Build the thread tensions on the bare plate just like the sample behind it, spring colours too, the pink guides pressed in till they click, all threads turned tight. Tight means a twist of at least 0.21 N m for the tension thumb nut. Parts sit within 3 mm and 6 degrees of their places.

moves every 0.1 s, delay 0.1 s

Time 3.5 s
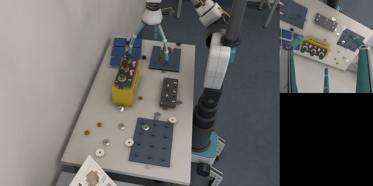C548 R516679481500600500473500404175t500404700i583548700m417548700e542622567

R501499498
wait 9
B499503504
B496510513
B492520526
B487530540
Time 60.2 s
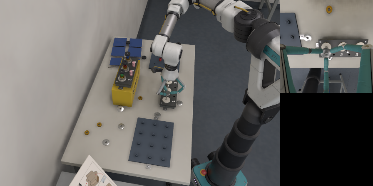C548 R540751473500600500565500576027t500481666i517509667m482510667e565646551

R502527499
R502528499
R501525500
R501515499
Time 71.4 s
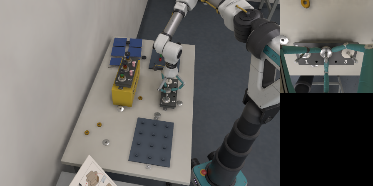C548 R543762491500600500564500577039t500474667i522512667m478513667e578642558

R490463487
R480463477
R468472465
R458481456
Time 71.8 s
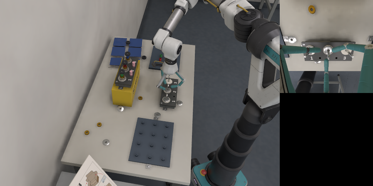C548 R539752487500600500564501577039t500474667i522513667m478513667e575642557

R453488450e442513470
R451491448
R451491448
R451492448
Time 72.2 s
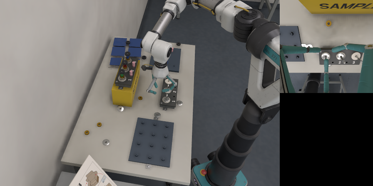C548 R522748470500600500564500577039t500474667i522513667m478513667e556646546

R452492448
R451493448
R452497448e457506453
R452503448
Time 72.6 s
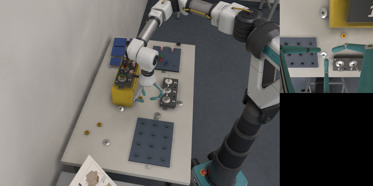C548 R508746456501600500564500577039t500474667i522513667m478513667e540649531

R453510449
R452514450
R453516450
R453517450
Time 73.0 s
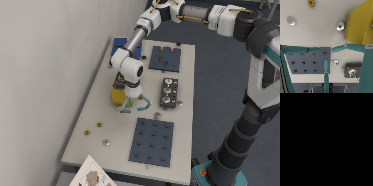C548 R492750440501600500564499577039t500474667i522513667m478513667e528652514

R453517450
R453517450
R453518450
R456519452
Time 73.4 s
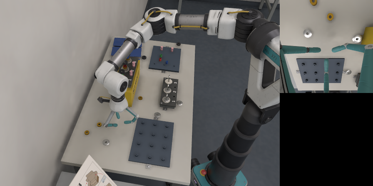C548 R477756424501600500564499577039t500474667i522513667m478513667e521658494

R464520460
R474521471
R486516484
R494509493
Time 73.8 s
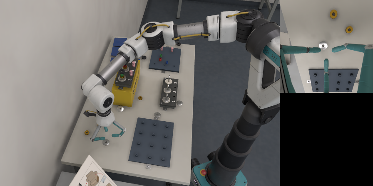C548 R465763411501600500564499577039t500474667i522513667m478513667e519663477

hold
hold
hold
R500506500
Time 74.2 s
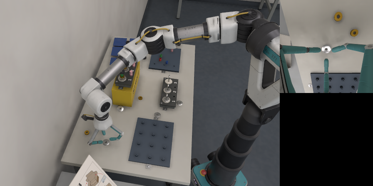C548 R464764411500600500564500577039t500474667i522513667m478513667e519663476

R500512499
R500518499
R500519499
R500516499
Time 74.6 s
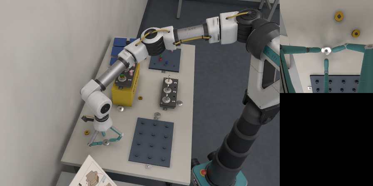C548 R463769411500600500564500577039t500474667i522513667m478513667e519666474

R501512499
hold
hold
R502500500
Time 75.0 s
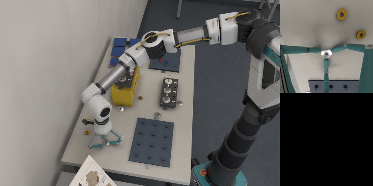C548 R463772411500600500564500577039t500474667i522513667m478513667e520668473

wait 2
Rt500504500i496498500m504498500
hold
Rt500504500i496498500m504498500
Rt500504501i500500501m500500501
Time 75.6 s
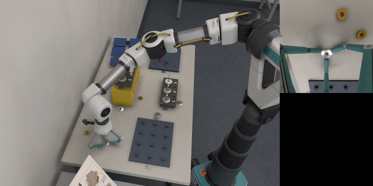C548 R463772411500600500564500577031t500478667i519511667m481511667e520668473

Rt500504501
Rt500504501
Rt500500499i497498499m503498499
Rt500502498i494496497m506496497
R502496501
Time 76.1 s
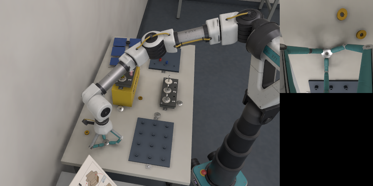C548 R463772411500600500564500577029t500481667i519511668m481511667e520668473

R502488501i495498498m505498498
R507479507
R516469517t500502499
R527465531i496498498e501476552
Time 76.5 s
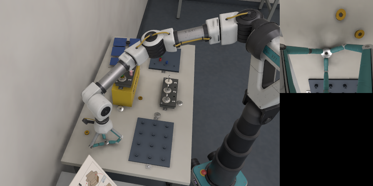C548 R464769412500600500564500577027t500482666i518510667m481510667e520665478

R536464542
R543466548
R546467551i495498498m505498498
R547467552t500503499i494497498m505497498
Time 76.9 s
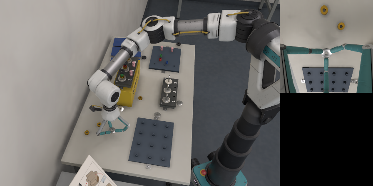C548 R475758425499600500564501577027t500482666i518510667m482510667e522656499

R547467552t500504498i494497497m506497497
R546467552t500505498i493496497m507497497
R546467552
R547471553
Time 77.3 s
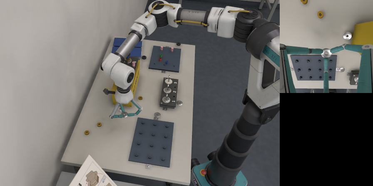C548 R489748441499600500564501577027t500482666i518510667m481510667e532650520

R548477554
R549485555t500505497m508497496
R549493556
R550499556
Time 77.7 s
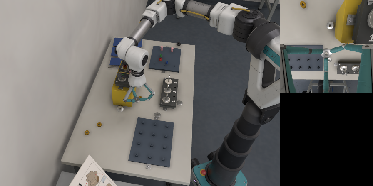C548 R504742459499600499564501577027t500482666i518510667m481510667e546647538

R550502557
R551503557
R550504557
R550504557
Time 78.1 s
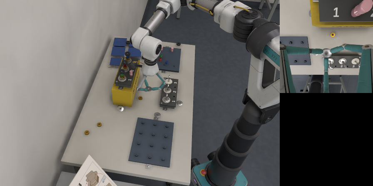C548 R519742477499600500564501577027t500482666i518510667m481510667e566643552

R550504557e574485533
R550504556e578484528
R550504556e579484521
R545506549e571484515
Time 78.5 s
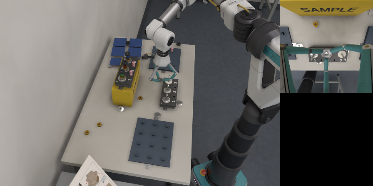C548 R537744498499600500564501577027t500482666i518510667m481510667e590638561

R536512539501500499500e552489509
R524513525e532492505
R512510513
hold
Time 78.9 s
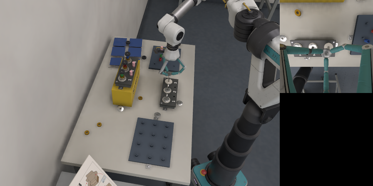C548 R546748508500600500564500577027t500482666i518510667m481510667e603635563

R502501501
R502500499500500500500
R501499499i494495497
hold
R501499499
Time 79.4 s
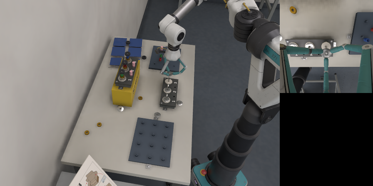C548 R547749509500600500564500577027t500482666i518510667m482510667e603635563

R500504499
R500508498
R500512498
R500514498
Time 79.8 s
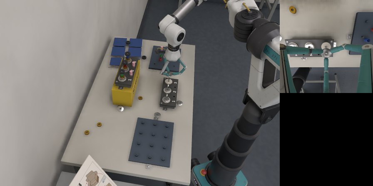C548 R547750508500600500564500577027t500482666i518510667m482510667e601635563

R500521499
R501527499
R501529499
R500525499
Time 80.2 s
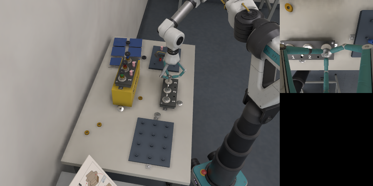C548 R546757508500600500564500577027t500482666i518510667m482510667e596636563

R500516499
hold
hold
hold
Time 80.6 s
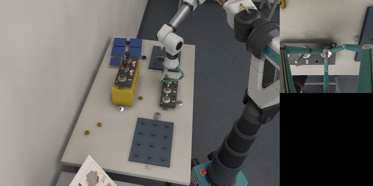C548 R546763508500600500564500577027t500482666i518510667m482510667e593637562

hold
Rt500502499i497497499m504498499
Rt500500501i499500500m501500500
Rt500499500i501500500m499500500
Rt500498500i502501500m498501500
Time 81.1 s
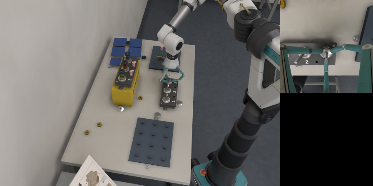C548 R546763508500600500564500577027t500482666i518511667m481510667e594637562

Rt500497500i503501500m498501500
Rt500497500i503502500m497502500
Rt500495500i503502500
Rt500495501
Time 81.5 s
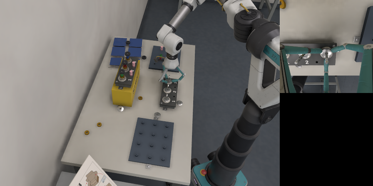C548 R546763508500600500564500577035t500478666i522512667m478512667e593637562

Rm499501500
hold
R502492499
R502480499
R504466496e524495504
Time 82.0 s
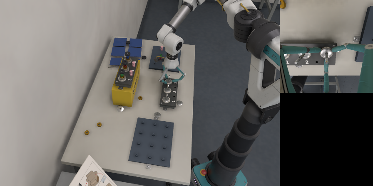C548 R546761508500600500564500577039t500474667i523513667m477513667e595637562

R508456491e529495504
R515459481501500500500
R523472471502500500500
R530489461504500499500
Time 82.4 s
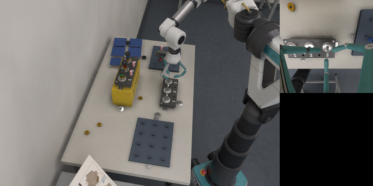C548 R549750505500600500564500577039t500474667i523513667m477513667e601636563

R535503455504500499500
R538511452504500499500
R538515453504500499500
R533519460
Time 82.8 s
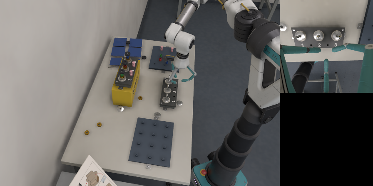C548 R559751492500600505564496577039t500474667i523513667m477513667e587639561

R524523470503500499500
R515521482
R508514491
hold
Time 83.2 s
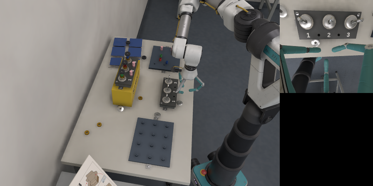C548 R567757483501600508564493576039t500474667i523513667m477513667e573645555

hold
hold
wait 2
Rt500497500i503502500m498502500
Rt500491512i507504512m493504512
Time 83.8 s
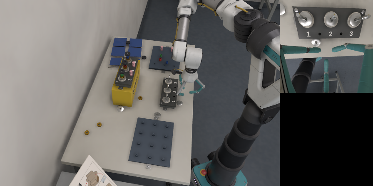C548 R567758483502600508564493576041t500474667i523513667m477513667e572645555

Rt500486527i512507527m488507527
Rt500483529i513508529m486508529
Rt500490517i508505517
Rt500496506i503502506m497502506
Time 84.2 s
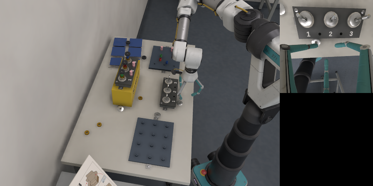C548 R567758483502600508564493576079t500454698i539523698m460523698e572645555

hold
hold
R502500498500501500500
R503505497500507500500
R505511495500513500500
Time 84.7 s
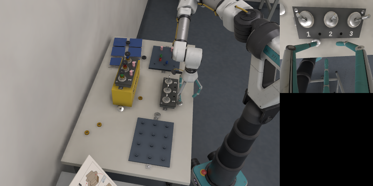C548 R567759483502600508565493575080t500454700i540523699m460523699e572645555

R505514496500513500500
R503513497
R502509498
R502504498
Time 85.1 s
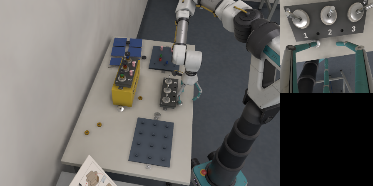C548 R568763482503600508573493568079t500455699i540523699m460523699e569647553

R507501494
R512501490500500500500t500498500
R516500487
R516500487
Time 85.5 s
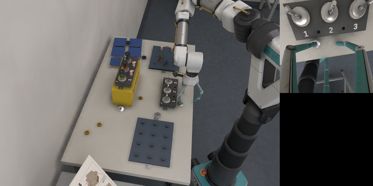C548 R570763480502600507574494567080t500454699i540523699m460523699e566648552

R513499491
R508497494t500499501
R502494496
R498491495
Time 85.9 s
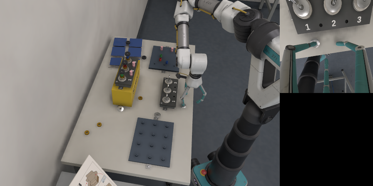C548 R573763478502600507574493567081t500453700i540523699m460523699e564650551

R493490491e496496498
R489491488
R491493489t500501499
hold
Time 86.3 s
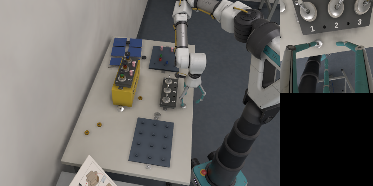C548 R570760475502600507573493567080t500453700i540523699m460523699e561649549

hold
hold
hold
Rt500505496i495497496m505497496
Rt500511481i490494481m510494481
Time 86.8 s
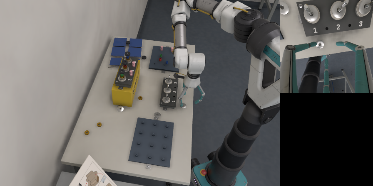C548 R569760474503600507574493567079t500454699i540523699m460523699e560649548

Rt500513474i490494475m511494474
Rt500512475i491495475m509495475
Rt500503498i499499499m501499499
Rt500508496i490494495m509494496
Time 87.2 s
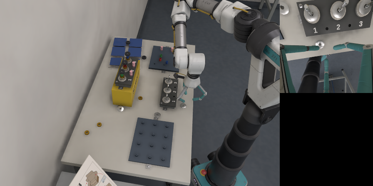C548 R569760474503600507574493567046t500471670i525515671m475515671e560649548

Rt500502496i498499495m502499495
Rt500500493i500500492m500500492
Rt500499498i503501497m498501497
hold
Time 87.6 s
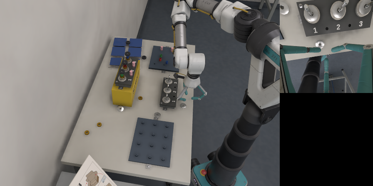C548 R569760474503600507574493567042t500472667i523513668m477513668e560649548

R499501497499499501500
R494505493497497501500i499500500
R490510490495496502500
R488512489494495502500
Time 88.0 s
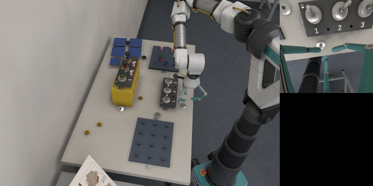C548 R567762472501600504572496570039t500474667i523513667m478513667e560650548

R490511491494496502500
R494507494
hold
hold
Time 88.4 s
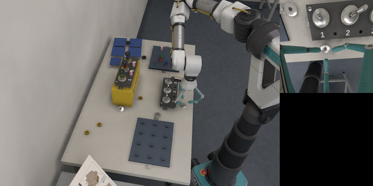C548 R565764470500600500570500572039t500474667i522513667m478513667e560650548

R501499499
hold
R501500499
R501505498
R500512497
R500517497
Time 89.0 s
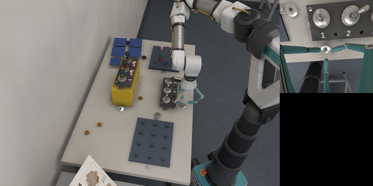C548 R565765470500600500570500572039t500474667i522513667m478513667e559651548

R500518497
R501516498
R501512499
R502507499
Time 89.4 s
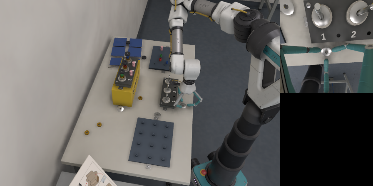C548 R564771469500600500570500572039t500474667i522513667m478513667e557653545

R501503499
hold
hold
Rt500502500i498499500m502499500
Rt500504500i496498500m504498500
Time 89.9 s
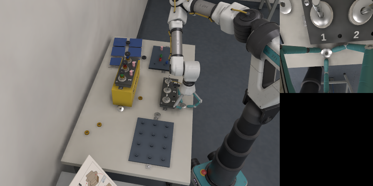C548 R564772469500600500570501572038t500475667i522513667m478512667e556654545

Ri496498500m504498500
Rt500504501i496498500m504498500
Rt500504501i496498500m504498500
Rt500500501i501500500m499500500
Rt500501499i497498498m503498498
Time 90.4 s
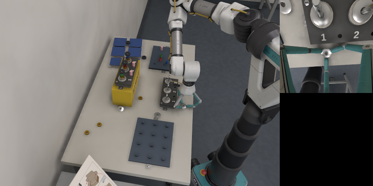C548 R564772469500600500570500572029t500480667i519511667m482510667e556654545

Rt500502498i495497497m505497497
R501499499
R501493499t500503499
R499486499
R493474500500499500500
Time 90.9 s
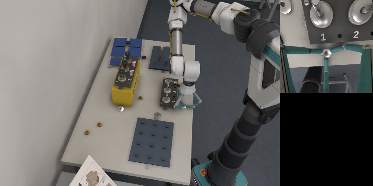C548 R564771469500600500570500572027t500481666i518510667m482509667e557653546

R485463501500498500500
R473456503500497500500
R464453505500497500500
R458454506500497500500
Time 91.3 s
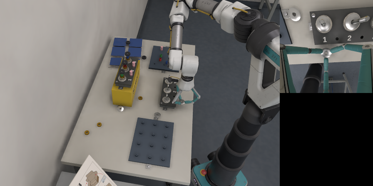C548 R558761470500600500568500573027t500481666i518510667m482509667e563648550

R456459506500496500500
R459472505
R466486504500497500500t500504498i494497498m506498498
R478496502t500505498m507497498
